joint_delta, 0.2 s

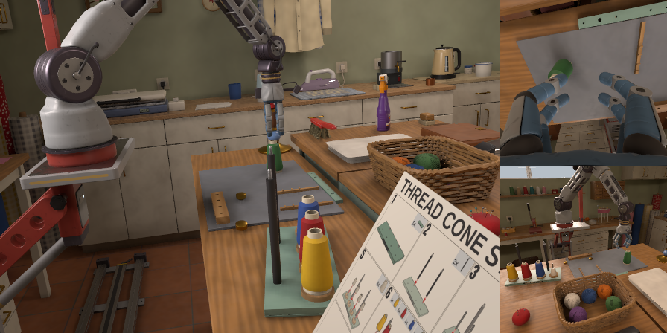R joints -29 45 95 -1 41 126, 741 293 165, 0 -1 -100, -11 -99 1, 47, tips 18 -31 147, 18 31 147, -18 32 146, -18 -32 147. Torso joints 523. Base. Camera 500 -1141 458, 10 96 -27, 99 -13 -8

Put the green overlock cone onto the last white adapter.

R465537443504518532501t500500500i500500500m500500500r500500500 B500500500
